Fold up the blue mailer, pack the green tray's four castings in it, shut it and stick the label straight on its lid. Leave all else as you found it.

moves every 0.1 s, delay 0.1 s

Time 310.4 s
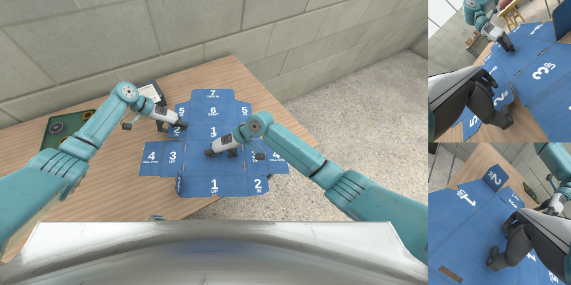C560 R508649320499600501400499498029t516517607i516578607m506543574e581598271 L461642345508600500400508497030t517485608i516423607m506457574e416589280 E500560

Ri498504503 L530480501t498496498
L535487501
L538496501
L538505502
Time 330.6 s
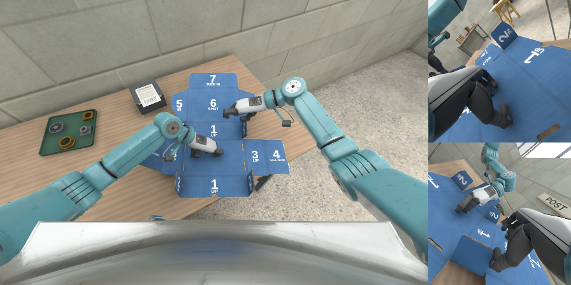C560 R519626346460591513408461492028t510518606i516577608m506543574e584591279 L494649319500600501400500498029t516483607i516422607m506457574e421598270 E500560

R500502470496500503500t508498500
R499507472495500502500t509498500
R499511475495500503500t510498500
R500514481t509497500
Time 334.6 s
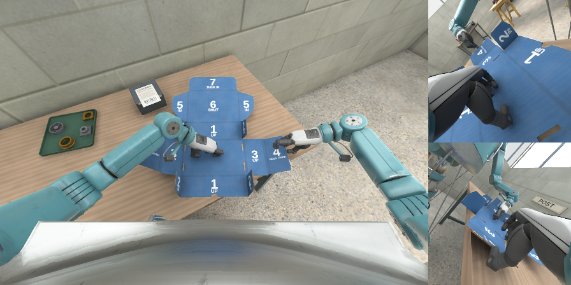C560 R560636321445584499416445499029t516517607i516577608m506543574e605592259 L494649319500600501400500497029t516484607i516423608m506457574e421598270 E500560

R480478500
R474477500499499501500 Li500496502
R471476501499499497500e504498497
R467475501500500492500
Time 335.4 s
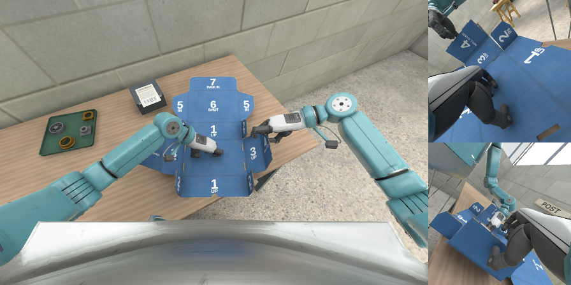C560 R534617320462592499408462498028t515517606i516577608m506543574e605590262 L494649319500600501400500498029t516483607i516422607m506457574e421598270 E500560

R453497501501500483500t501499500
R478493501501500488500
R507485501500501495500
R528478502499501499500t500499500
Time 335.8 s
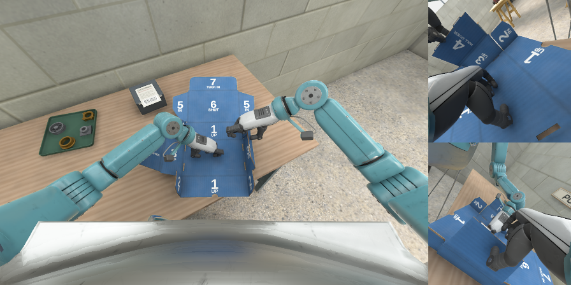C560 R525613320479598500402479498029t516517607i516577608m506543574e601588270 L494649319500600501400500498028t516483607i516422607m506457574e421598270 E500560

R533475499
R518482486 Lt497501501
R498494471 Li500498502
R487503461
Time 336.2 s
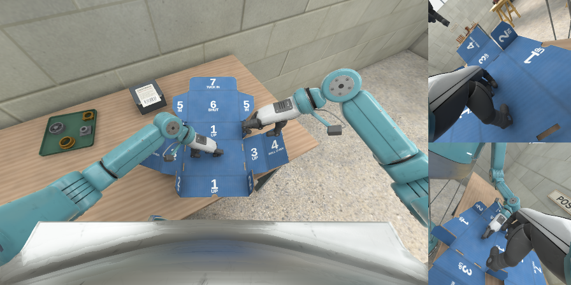C560 R533606316479598500402479498029t516516607i516577608m506543574e607584268 L494649319500600501400500498029t516483607i516422607m506457574e421598270 E500560

R485507457t500501500
R487515457500500503500
R488522460500500505500 Li499498502
R490529463499499506500
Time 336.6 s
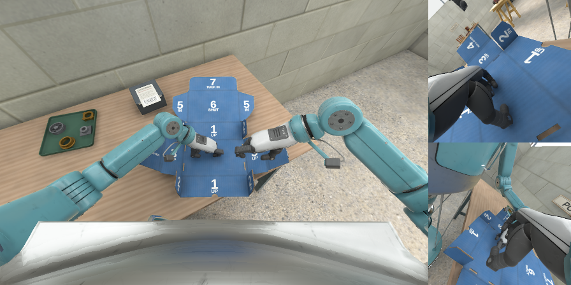C560 R526612296476597500403476498029t516517607i516577608m506543574e612588253 L494649319500600501400500497029t516483607i516422607m506457574e421598270 E500560

R491532466499499507500
R493533469500500507500 Lt497501501
R494530472500500506500
R495523479499500504500
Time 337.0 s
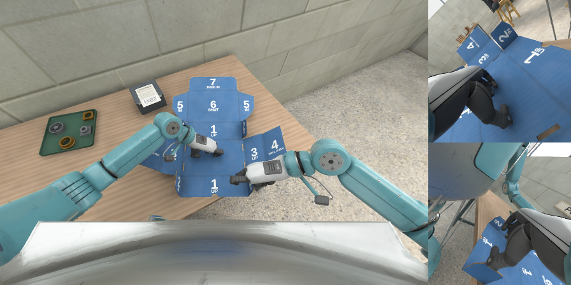C560 R522624282467594500406467498028t516517607i516577608m506543574e614590238 L494649319500600501400500498029t516484607i516423607m506457574e421598270 E500560

R497516487499500503500
R499508494500500502500
R500503499
hold
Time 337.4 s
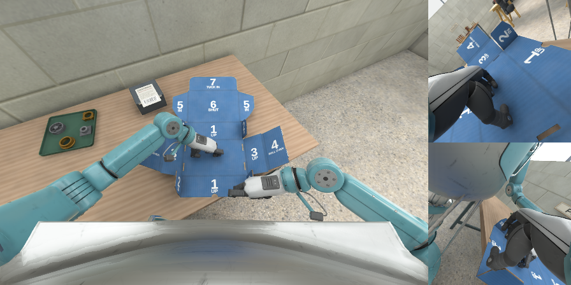C560 R521629277464593499407464498028t516517607i516577608m506543574e614590234 L494649319500600501400500498029t516484607i516423607m506457574e421598270 E500560

hold
hold
R500508502
R500516503
R500523503
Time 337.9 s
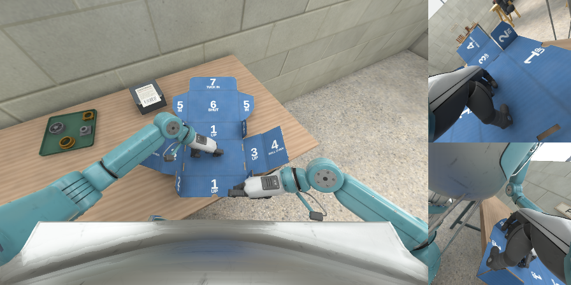C560 R521630278464593499407464498028t516517607i516577608m506543574e613590234 L494649319500600501400500498029t516484607i516423607m506457574e421598270 E500560

R500527504
R500527504 Lt497502502
R500521504
R500508506
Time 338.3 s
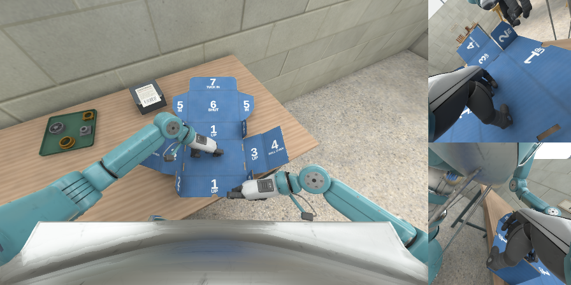C560 R521641279464593499407464498028t516517607i516577608m506543574e610593233 L494649319500600501400500498029t516484607i516423608m506457574e421598270 E500560

R500495509
R499487510
R499484511499500501500
R499483513
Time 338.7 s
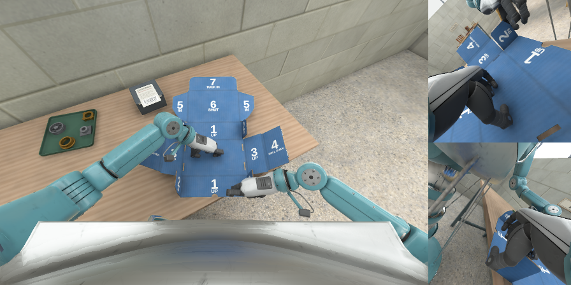C560 R521640281464593499407464498028t516517607i516577608m506543574e610593235 L494649319500600501400500497029t516484607i516423608m506457574e421598270 E500560

R499482516500500502500t499499500
R499481521
R499482526500500502500t497500500
R499485531500500503500t495500500 Lt497501502
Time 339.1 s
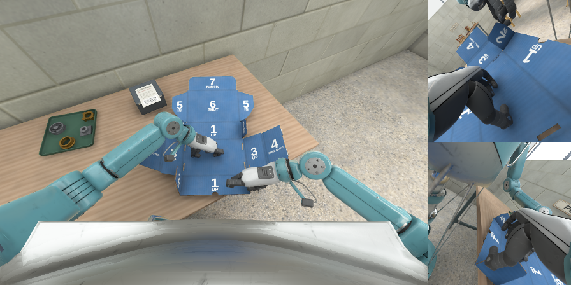C560 R520631288462592499408462498030t519516607i516577608m506543574e609593242 L494649320500600501400500497029t515484607i516422608m506457574e421598270 E500560

R498488533t495501499
R499494534500500502500t494501499
R498499533500500503500 Li500500502
R499505530t495499500
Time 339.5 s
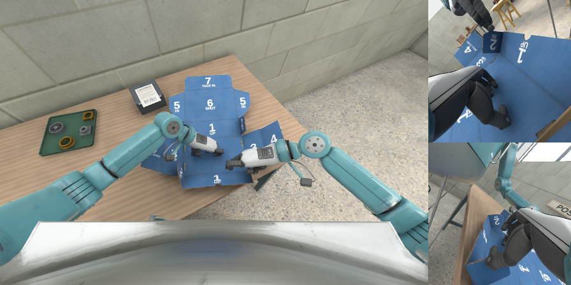C560 R520626299459591499409459499028t518517607i516577608m506543574e606594248 L494649320501600501400501497029t513483607i516422608m506457574e421598270 E500560

R499509526501499502500
R500511520t497496500
R500511515t499495501 Li500500501
R500509508499500501500t500494501 Lt501501502
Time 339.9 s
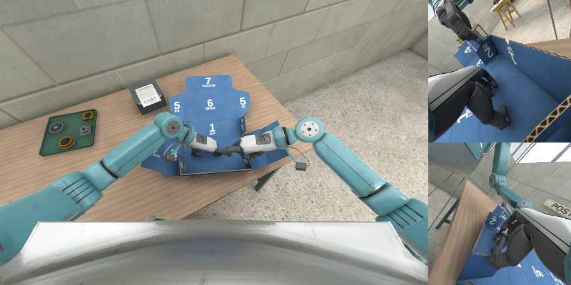C560 R519627310457590500410457498025t512520606i516577608m506543574e601595256 L494649320501600501400501498029t513483607i516422608m506457574e421598270 E500560

Rt502494501 Li500501501
Rt503494501
R500507499t504494500
Rt504494500 Lt502502502
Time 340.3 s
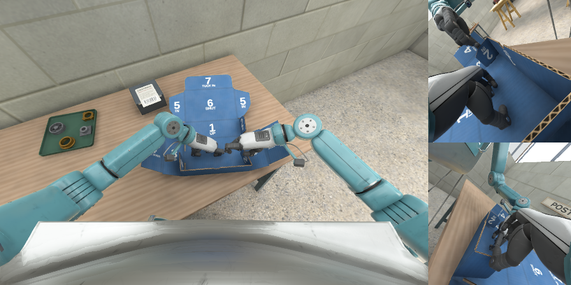C560 R519627311457590500410457498027t512518607i516577608m506543574e601595257 L494649320501600502400501498029t513483607i516422607m506457574e421598270 E500560

Rt504494500 Li500502501
hold
R500507499t504495500
R500509501 Lt503502502
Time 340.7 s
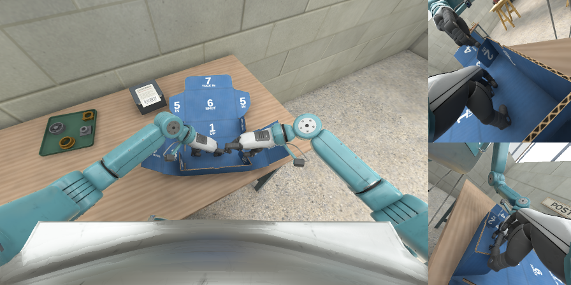C560 R519627312457590500410457498029t515517607i516577608m506543574e601595257 L494649320501600502400501498029t513483607i516422607m506457574e421598270 E500560

R500510503 Li500503501
R500511505t503495499
R500510504
R500509502 Lt503502502
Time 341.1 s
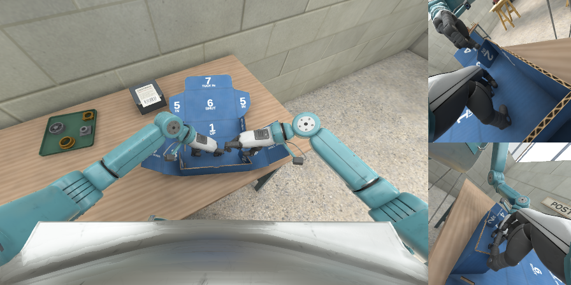C560 R519628314457590500410457498029t516517607i516577608m506543574e599596259 L494649320501600502400501498029t513483607i516422607m506457574e421598270 E500560

hold
Rt503495499
hold
L497509498498499501500t504502502
L497501500498498501500
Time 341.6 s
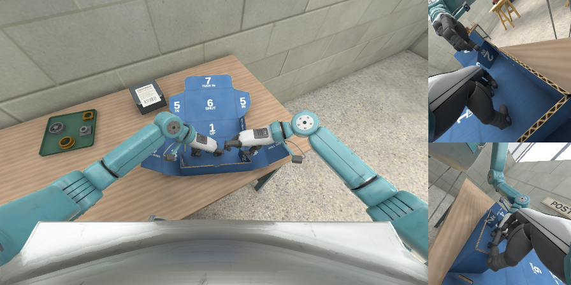C560 R519628314457590500410457498029t516516607i516577608m506543574e599596259 L494649320500600501400500498028t513483607i516423607m506457574e421598270 E500560

L497490502498496500500
Rt502495499 L496477505498493499500
L496467507496491499500t500499499i500499499
L492466507493489499500
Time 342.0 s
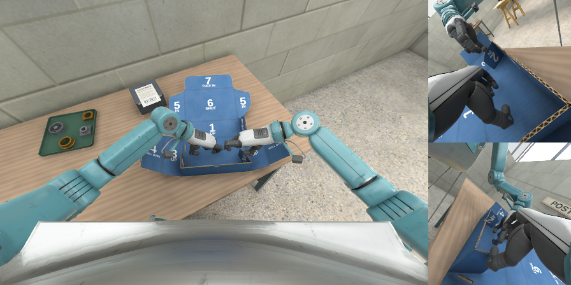C560 R519628314457590500410457498029t517516607i516577608m506543574e599595259 L493641321501600497401500489029t517485609i516424608m506457574e419597271 E500560

Rt501496499 L488468507491487498500t499499498
L486469506490487497500i500499500
L486470505489487497500e494496502
L487472505490488497500
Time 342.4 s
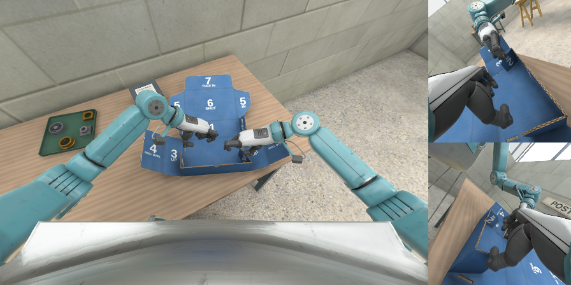C560 R519628314457590499410457498029t516516607i516577608m506543574e599596259 L488629323505599486404501472028t516484607i516423607m506457574e416595273 E500560

L489475505491489498500
L491481504493492499500
Rt501496499 L494487502496495499500
L497494501498497499500
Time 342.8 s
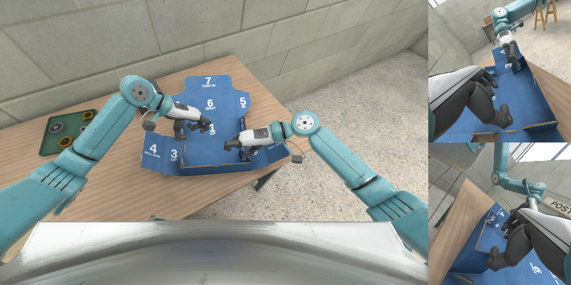C560 R519628314457590499410457498029t516516607i516577608m506543574e599596258 L484618324511596476409500458029t516484607i516423608m506457574e414592274 E500560

hold
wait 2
Lt500500502i500499503m500500501
Lt501505509i500492511m500498513
Rt500496499 Lt502514515i502482516m498484535
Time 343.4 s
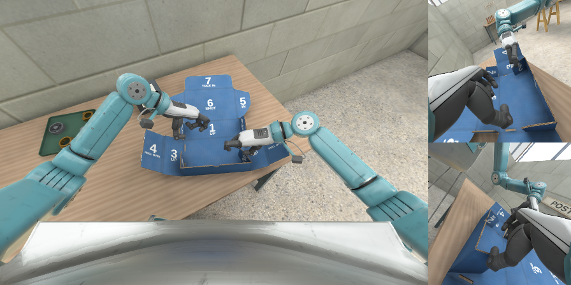C560 R519628314457590499410457498029t516516607i516577608m506543574e599596258 L484618324512596475410500457029t516484607i516422608m506457575e414592274 E500560

Lt500523514i503476512m498453547
Lt497523507i505482505m498442535
Lt500515501m500454514
Rt501497498 Lt499506500i502498500m501479501
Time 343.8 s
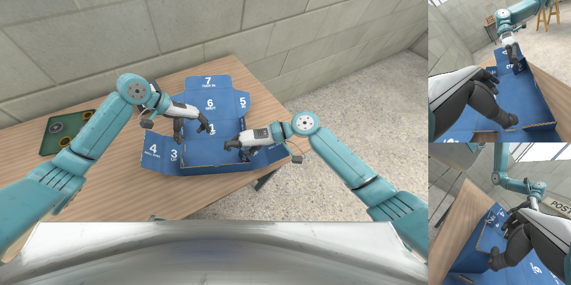C560 R519628314457590499410457498029t516516607i516577608m506543574e599596258 L484618324512596475410500457092t516509624i520395624m504408626e414592274 E500560

Lt500502500m500492500
Lt499501500m500497500
Rt501496499 Lm500498500
Lt500498501
